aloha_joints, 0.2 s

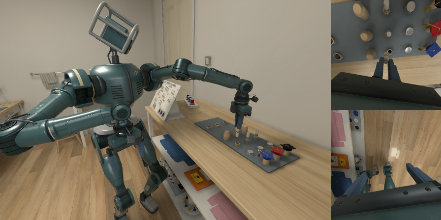R joints 70 48 -75 121 -101 97 -110, 379 -173 108, 0 0 -100, 0 -100 0, 110. L joints 104 -12 121 65 -115 -71 6, 566 367 121, 0 0 -100, 78 -63 0, 13. Torso joints 360. Base. Camera 833 -378 484, -70 63 -34, 68 73 -5
[1.810, -0.218, 2.115, 1.140, -2.008, -1.248, 0.111, 0.12, 1.220, 0.841, -1.301, 2.110, -1.768, 1.691, -1.915, 1.00, 0.360, 0.000, 0.000, 0.000]

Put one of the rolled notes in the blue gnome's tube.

[1.909, -0.201, 2.111, 1.302, -2.039, -1.244, -0.034, 0.10, 1.222, 0.840, -1.300, 2.111, -1.766, 1.694, -1.914, 1.00, 0.359, 0.000, 0.000, 0.000]
